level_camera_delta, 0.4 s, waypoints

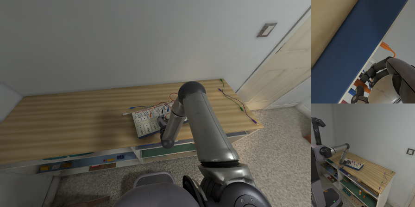R 69 614 359, 52 35 78, -83 -1 55, 1, tips 14 29 90, 16 47 92, 5 38 53, -8 36 47. Base. Head -8 52. Camera 674, 0 79 61, 100 0 0

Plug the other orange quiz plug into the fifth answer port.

R499500498499500500499t501500500i500499500m500500501r500500500 B500500500
